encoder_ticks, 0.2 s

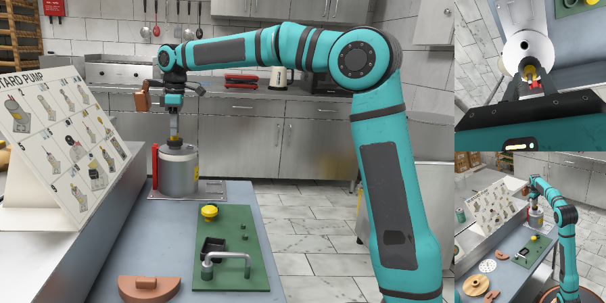R joints 60 14 83 0 82 -41, 430 -646 210, 0 0 -100, 34 94 0, 38. Camera 666 336 469, -38 -87 -31, -92 38 5
2734,2211,2995,2051,2983,1585,38

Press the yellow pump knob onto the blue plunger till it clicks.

2733,2206,2967,2050,3017,1572,38
